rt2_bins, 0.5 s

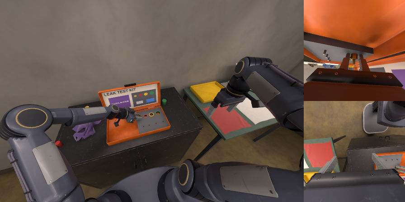R 255 -424 270, 0 0 -100, 0 100 0, 110. L 513 -59 40, 19 -69 -70, 96 27 0, 28. Base. Camera 51 -24 650, 68 -20 -70, -28 -96 0

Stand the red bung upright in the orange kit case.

0 128 128 128 128 128 128 0 123 160 152 137 132 132 172 128 128 128
